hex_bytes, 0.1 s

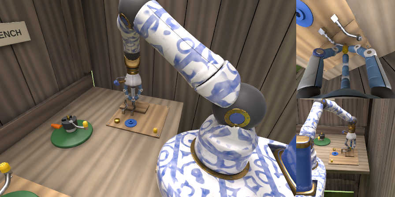R -67 444 725, 0 100 0, -10 0 100, 18, tips 0 -19 146, 15 8 146, -14 8 146. Base. Camera 506, 2 52 85, 100 -3 0

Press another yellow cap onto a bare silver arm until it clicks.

8037F97C7800800800D9D800800800800800800800800800800800800
